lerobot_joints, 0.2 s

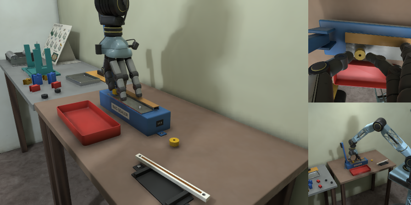R joints -25 43 -13 93 13 46 111, 756 198 99, -1 1 -100, -26 -97 0, 28, tips 0 -27 175, 30 99 175, 0 25 178, -30 98 175. Torso joints 532. Camera 171 -388 355, 76 54 -36, 58 -81 1
{"j1.pos": -24.8, "j2.pos": 43.1, "j3.pos": -13.2, "j4.pos": 92.7, "j5.pos": 13.2, "j6.pos": 46.0, "j7.pos": 110.8, "grip.pos": 18, "thumb_x.pos": 0.0, "thumb_y.pos": -26.6, "thumb_z.pos": 175.2, "index_x.pos": 30.3, "index_y.pos": 98.9, "index_z.pos": 175.1, "middle_x.pos": 0.0, "middle_y.pos": 24.6, "middle_z.pos": 177.7, "ring_x.pos": -30.3, "ring_y.pos": 98.0, "ring_z.pos": 174.8, "t1.pos": 532.2}

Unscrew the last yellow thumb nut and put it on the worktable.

{"j1.pos": -29.3, "j2.pos": 44.1, "j3.pos": -19.7, "j4.pos": 92.5, "j5.pos": 19.3, "j6.pos": 47.0, "j7.pos": 132.3, "grip.pos": 20, "thumb_x.pos": 0.0, "thumb_y.pos": -28.4, "thumb_z.pos": 175.1, "index_x.pos": 30.3, "index_y.pos": 101.3, "index_z.pos": 173.7, "middle_x.pos": 0.0, "middle_y.pos": 25.7, "middle_z.pos": 177.8, "ring_x.pos": -30.3, "ring_y.pos": 100.4, "ring_z.pos": 173.4, "t1.pos": 532.3}
